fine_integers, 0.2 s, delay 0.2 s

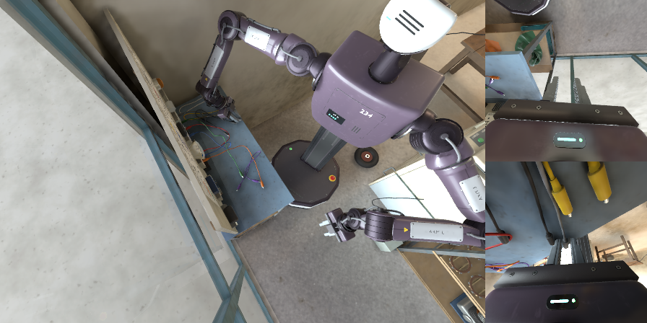R 188 -460 16, -22 52 -82, -92 -39 0, 18. L 407 197 148, 26 -14 -96, 48 88 0, 30. Base. Camera 620 -10 1125, -22 -23 -95, -63 77 -4
18750,-45979,1555,-22736,14974,7071,1806,40673,19698,14761,7052,27636,-1058,2983,0,0,0

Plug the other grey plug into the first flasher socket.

18767,-45951,1480,-22734,14970,7050,16,40689,19667,14763,7052,27632,-1056,2983,1,-6,-2
